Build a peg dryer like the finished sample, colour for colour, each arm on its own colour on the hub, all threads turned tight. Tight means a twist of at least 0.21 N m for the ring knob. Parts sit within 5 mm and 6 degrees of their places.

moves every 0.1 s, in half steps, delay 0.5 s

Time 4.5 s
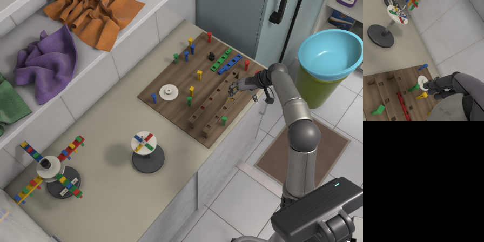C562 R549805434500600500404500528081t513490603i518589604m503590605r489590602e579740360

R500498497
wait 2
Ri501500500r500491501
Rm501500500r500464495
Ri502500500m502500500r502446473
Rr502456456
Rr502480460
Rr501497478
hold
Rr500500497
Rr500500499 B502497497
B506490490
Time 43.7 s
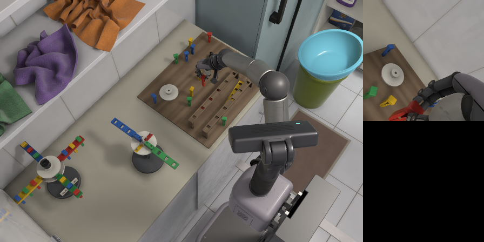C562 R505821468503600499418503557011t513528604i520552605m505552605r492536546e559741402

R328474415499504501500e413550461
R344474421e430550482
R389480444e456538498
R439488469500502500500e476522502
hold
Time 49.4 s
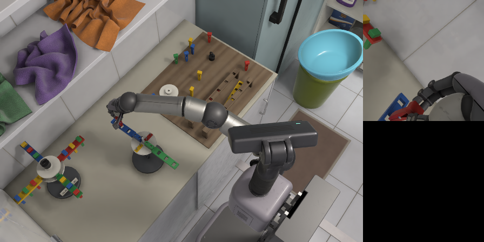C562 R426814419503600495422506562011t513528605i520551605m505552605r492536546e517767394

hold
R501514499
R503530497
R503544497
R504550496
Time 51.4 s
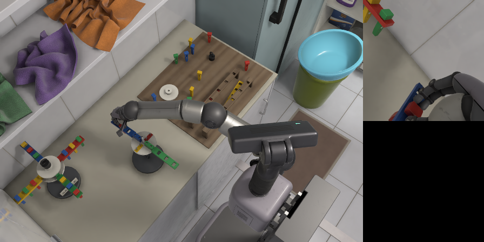C562 R426828419503600494422506563022t512522605i520556605m505557605r492536547e517769394

hold
hold
hold
hold
Re504506520
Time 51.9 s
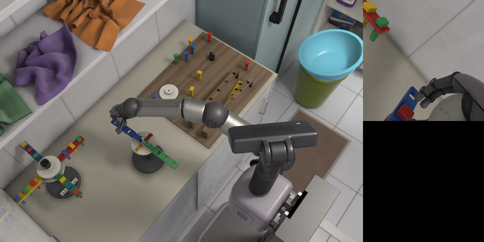C562 R427823419503600494422506563026t512520605i520558605m505559605r492534554e518767394

Re507512534
R501500499e507520545
Re509524546
R500498500500500500500e507528545
Re507532545
Re506536544
Re503540541
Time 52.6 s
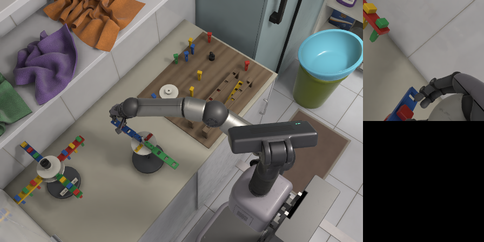C562 R427823419503600494422506563026t512520605i520558605m505559605r492534555e518769397

Re503540535
hold
hold
hold
hold
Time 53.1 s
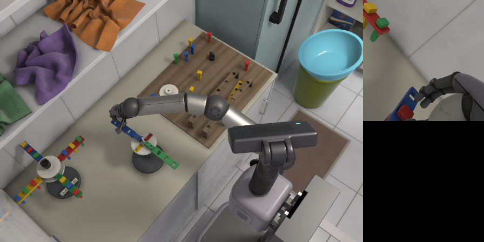C562 R426823418503600494422506562026t512520605i520558605m505559605r492534555e520775406

hold
hold
R529502516501504499500
R560508539504508498500
R599516567506514497500e584468574
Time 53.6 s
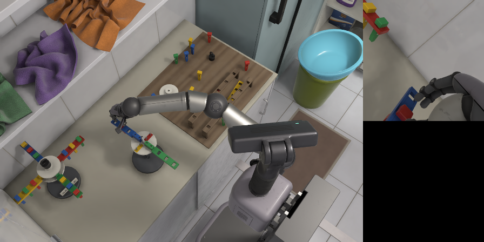C562 R427823419503600494422506563026t512520605i520558605m505559605r492534555e520778409

R627522587506518497500e607466585
R644526597507522495500e621472584
R651526601507522495500e626476576
R656528603508524494500e627484566
R656528603507524493500e627492554
R656528603507524493500e625500547
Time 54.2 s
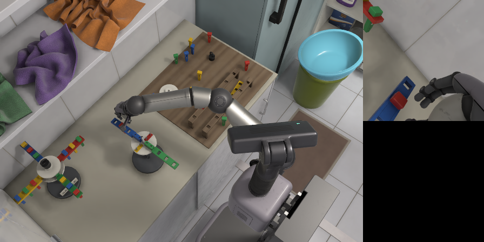C562 R435825425504600496425505566026t512520605i520558605m505559605r492534555e530774417

R656528603507524493500e625508539
R654528604507522493500e624516533
R654528604507522493500e623526526
R654528604507524493500e618532519
R654528604505524491500e615540514
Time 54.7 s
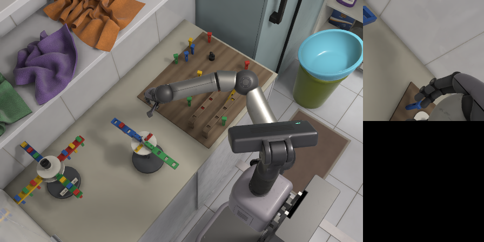C562 R464830446506600500436504577026t512520605i520558605m505559605r492534555e554771430

R654528604505524491500e611544507
R653528603507524490500e603550503
R654530604507524490500
R653528606507524490500
R653528606505524491500
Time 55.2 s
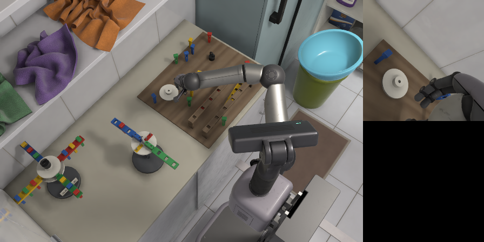C562 R494835467510599503449503586026t512520605i520558605m505559605r492534555e578775436

R653528606505524491500
R654530604505524491500
R651530604505522491500
R643528599505522491500
R630528590505520491500
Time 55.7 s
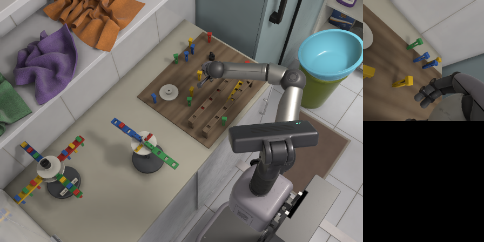C562 R524841487517599505463502593026t512520605i520558605m505559605r492534555e596785435

R603528571504516493500
R576530551503512494500
R544522529
hold
R507504504
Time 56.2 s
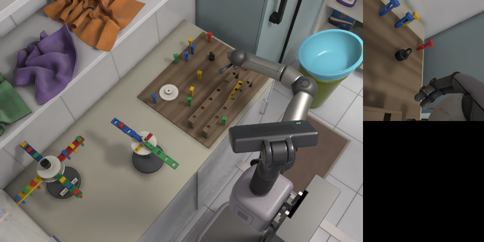C562 R553847508522597504478501598026t512520605i520558605m505559605r492534555e605793433

hold
hold
hold
hold
hold
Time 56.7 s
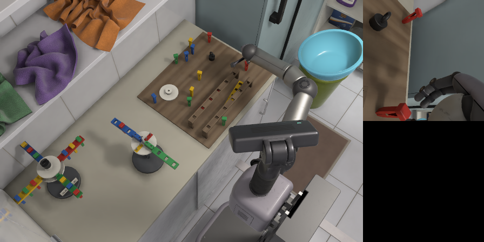C562 R565851516525597504484500599026t512520605i520558605m505559605r492534555e605794434

R497498497
hold
hold
R497498497
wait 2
R500508497500502500500
R501518496e497506503
R501526496501502499500e497508503
R500526497t500506500i500497500m500496500e497510503
R500520497i500496500m500495500
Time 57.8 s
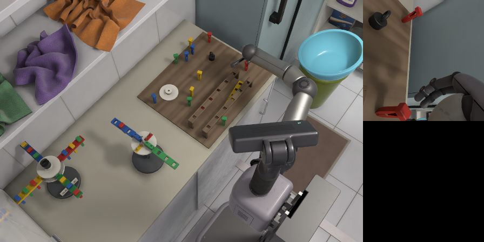C562 R565852516525597504484500599026t512520605i520558605m505559605r492534555e605794434

R500514497t500506500i500496500
Rt500506500i500496500m500495500
Rt500506500i500496500m500495500
Rt500502500i500496500m500495500
Rt501505498i500499499m500499499
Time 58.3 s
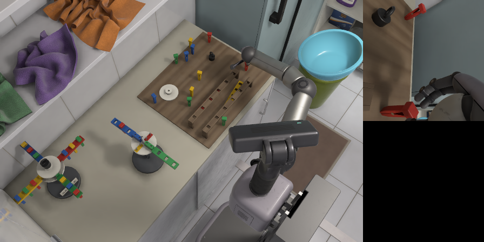C562 R565856516526597504485500599020t512524605i520556605m505556605r492534555e604795434

Rt501511496i500497499m500497498r500500499
Rt502516494i499496498m500495497r500500497
R499494499t501515495i499494498m500493497
R499466499i499493498
R496430496500498500500r500500498
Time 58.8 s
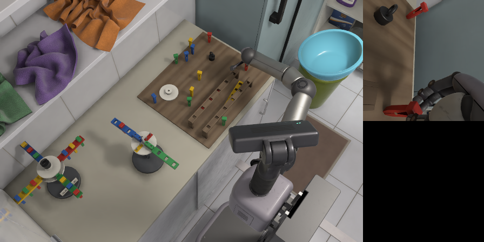C562 R565857516526597504485500599013t512526605i520552605m505552606r492534555e604796434

R488388481500492500500r500500498
R477364460500486500500r500500498
R453376421500480500500
R433404387500478500500r500500498
R415434359503476500500
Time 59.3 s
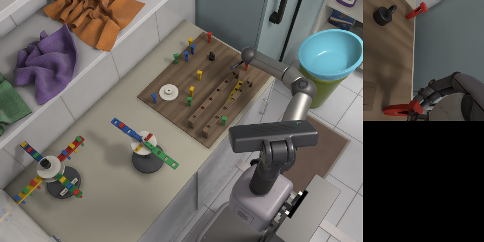C562 R565853516526596504485500599011t513529604i520553605m506553605r492534552e605795434

R409452345503476500500
R404462338503476500500r500501498
R404468335501476501500
R403472334500476500500
R403474334500476500500e472448512
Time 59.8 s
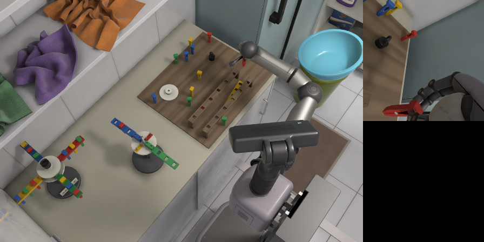C562 R556833502525597507474499596011t513529604i520553605m506553605r492534549e611799430

R403474334500476500500r499501500e460426514
R403476334500476500500
R403476334499476501500
R401476333499476501500
R401476333499476501500
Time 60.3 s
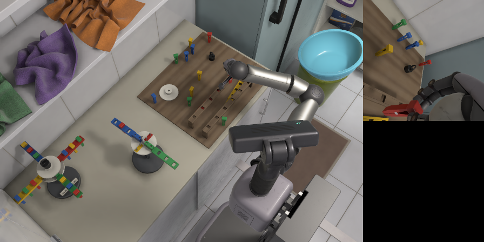C562 R538826471523596514459497591011t513529604i520553605m506553605r492535547e611797430

R401476333500476500500
R401476333499476501500e367386470
R401476333499476501500e360398458
R401478333497476500500e356412446
R401478333499476501500e356422432
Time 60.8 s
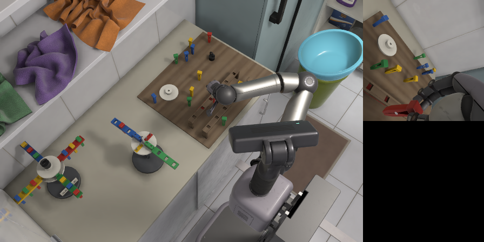C562 R519820441520596518445496583011t513529604i520553605m506553605r491536547e598777432

R400478331499476501500e358432421
R401476333499476501500e369438406
R407480341499478501500e381452402
R416484355499480501500e397468408
R436500387499484501500
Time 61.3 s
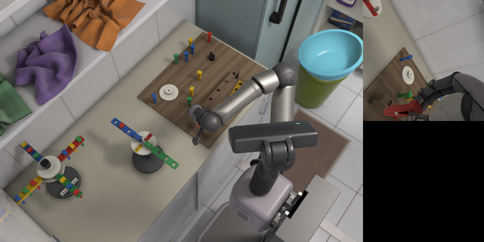C562 R501815410516596522433494574011t513529604i520553605m506553605r491536547e572756424

R454514420499488501500
R474518454
Rt502513496m499492497
hold
hold
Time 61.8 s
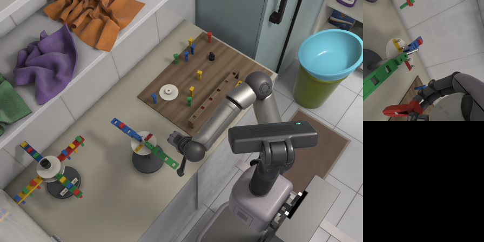C562 R484812382512596524423494563011t513529604i520553605m506553605r491536547e549747406

hold
hold
hold
R501500499
R501500501
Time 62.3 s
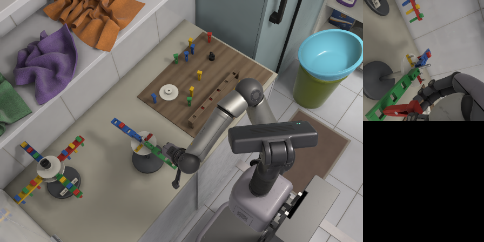C562 R480814376511596524421494561011t513528605i520553605m505552605r491536547e544747403

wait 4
R504504493500494500500
R507506490501490499500
R507508490501488499500
R504508493
R501512496500496500500
R500516497
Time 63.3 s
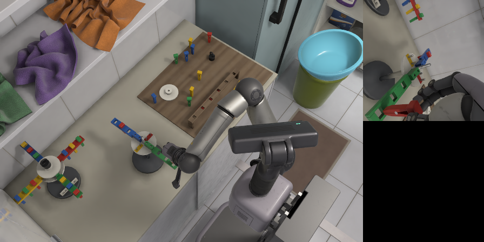C562 R480814377511596524421494561011t513528605i520553605m505552605r491536547e545748403

hold
hold
hold
hold
R500516500
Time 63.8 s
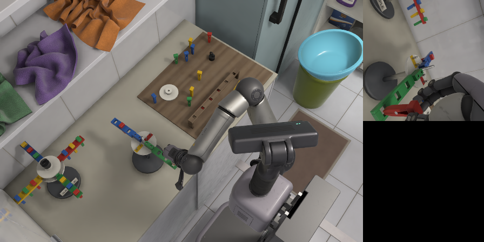C562 R481816375510596525418494557011t513528605i520553605m505552605r491536547e545748403

R497532500e482510502
R497546500t500514495m500493497e476514502
R497548500
R499548501
R500542500
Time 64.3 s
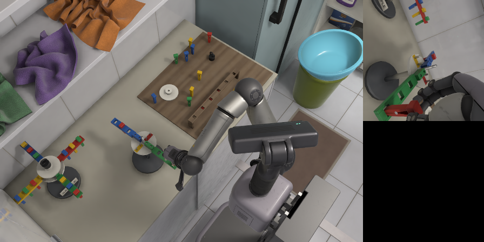C562 R481818375510596525418494557011t513528605i520553605m505552605r491536547e544748403

R499534499
R499526499t501510497i499495499m500495498
R499516499t500503499i500498499m500498499
Rt500499500i500501500m500501500
Rt500498500i500502500m500502500
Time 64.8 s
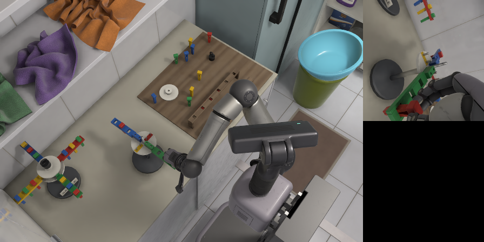C562 R481826376510596525418494557011t512528604i520553605m505552605r491536547e540750403

R500498500t500497500i500504500m500503500
R500492500t500496500i500505500m500504500
R500484500t500494500i500507500m500504500r500499504
R500470500i500503500r501498505
R501462499i500500501r501498506
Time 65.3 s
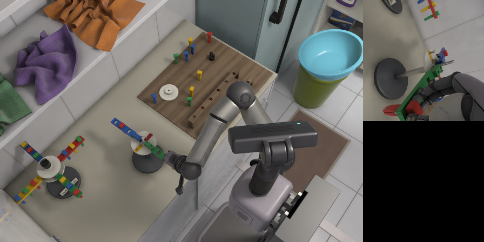C562 R481830376510596525418494557015t512526605i520554605m506554605r491536547e538751402

R501466499i500498500r500499504e514494505
Rr500500503
R499490499r500500502
hold
hold
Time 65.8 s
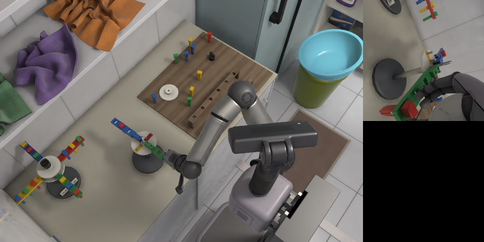C562 R481826376510596525418494557026t512520605i520560605m506558605r492534552e540750403

hold
R519508526500504497500t500496500i500504500m500504500
R542518555500510494500t500488500i500513500m500513500
R569530593500516489500t500480500i500520500m500520500e559512563
R588540620499520486500t500475499i500525500m500525500e577520579
R603546636498522485500t500479498i500519499m499520500e596530588
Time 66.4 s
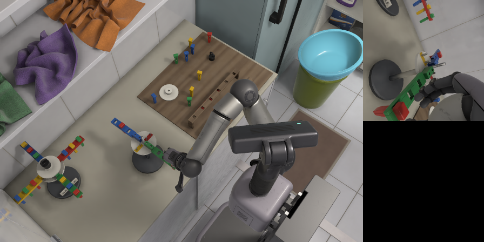C562 R481824376510596525418494557025t512520605i520558605m506558605r492534555e541750403

R608550643496524483500e610538588
R612552644496524483500i500503499e619546583
R612552644498524482500e626556576
R612552644498524482500
R611552646496524480500
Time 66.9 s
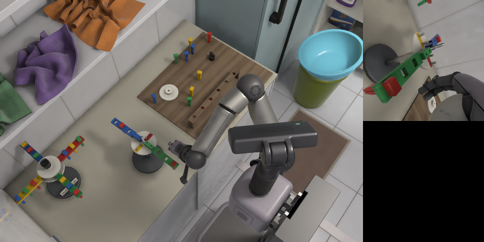C562 R491828390517596524422498563072t512498605i520583606m506582606r492534555e552752414

R612552647495524482500e639584541
R612552647495524482500e639592530
R612552647495524482500e632600519
R611554646495524482500
R603552639495522485500e603612500
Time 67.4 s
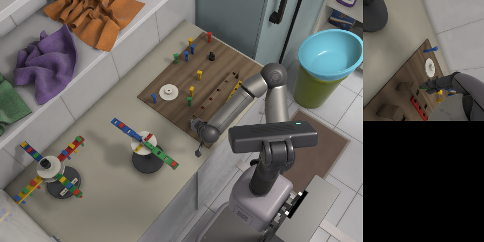C562 R513838418531593518434508575081t512489603i520589604m505590606r492534555e576762428

R594550628497520486500e588624496
R578546602497516489500e565614495
R558542575498512490500e541578494
R536530544498508493500e520546496
R518516522
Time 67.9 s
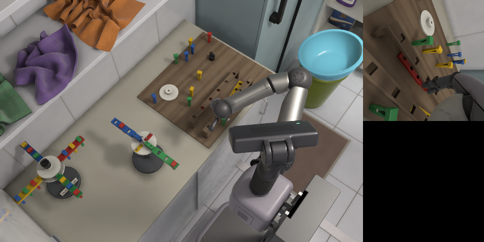C562 R534848446543590507448518584081t512489603i520589604m505590606r492534555e601781432

hold
R500500503501502499500
hold
R499498499
R499500499
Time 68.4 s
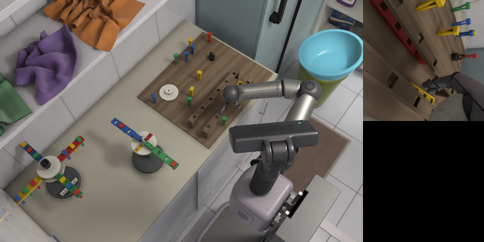C562 R547856463549587501457523587081t512489603i520589604m505590606r492534555e609796432

R500510500
R499518501
R499526501
R497526500
R499520499
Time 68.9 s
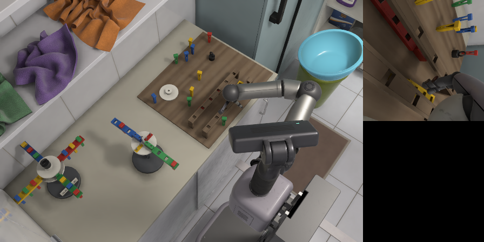C562 R547857463550587501458523588081t512489603i520589604m505590606r492534555e609796432

R500512497
R505506491
R509504484
R509506484
R505506488
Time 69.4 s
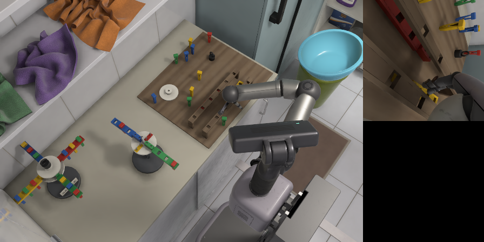C562 R547860464550587501458523588081t512489603i520589604m505590606r492534555e607794432

R501506493
hold
hold
hold
hold
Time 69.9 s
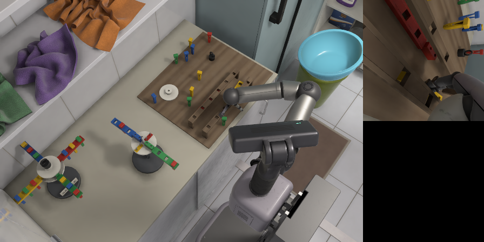C562 R549862462550587501458523588081t512489603i520589604m505590606r492534555e609798432

R500500500
R500502500
hold
R499502499
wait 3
R509500517
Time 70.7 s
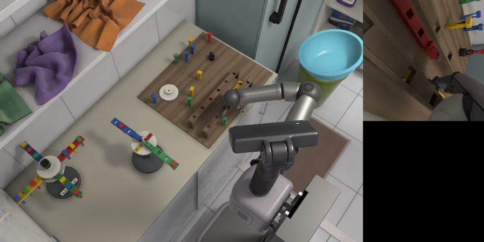C562 R549863462550587501458523588081t512489603i520589604m505590606r492534555e609798432

R521500536
R535500554e537572480
R542500563e533576476
R545500569e530564476
R547500570
R548500572
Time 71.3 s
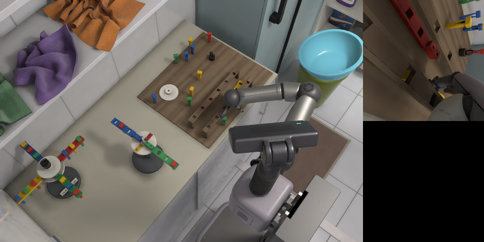C562 R550863463550587501458523588081t512489603i520589604m505590606r492534555e610799431

R548500572
R547502573
R547502573
R545500572
R545500572
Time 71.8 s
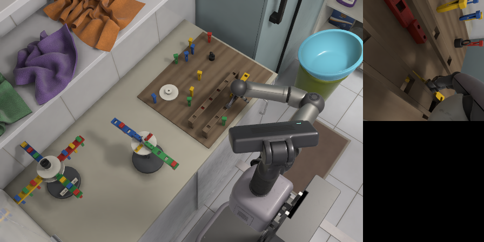C562 R558863476549587501458523588081t512489603i520589604m505590606r492534555e616811427

R545500572
R545500572
R542500566
R538500559
R526500540
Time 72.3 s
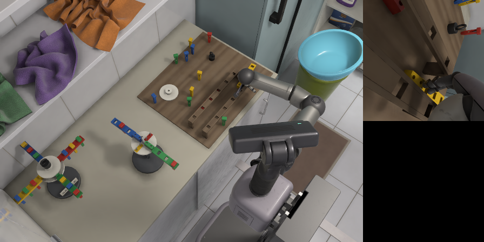C562 R567863490549587501458523588081t512489603i520589604m505590606r492534555e616812426

hold
hold
R501500501
hold
hold
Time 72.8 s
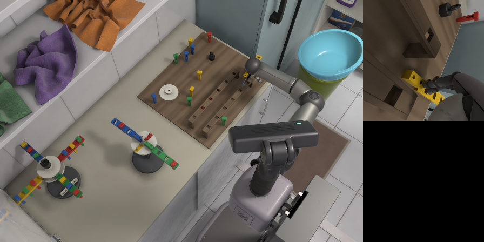C562 R575863503550587501458523588081t512489603i520589604m505590606r492534555e614807429

R499492499
R499484499
R499468499
R499456499
R500462497
R500474497
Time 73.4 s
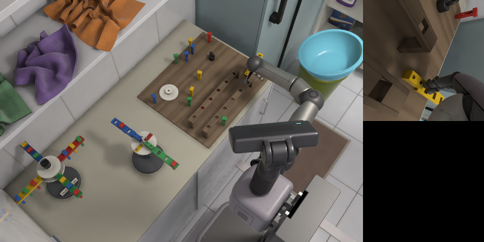C562 R576863504550587501458523588081t512489603i520589604m505590606r492534555e614807429

hold
hold
hold
R499498499
R497500500500496503500
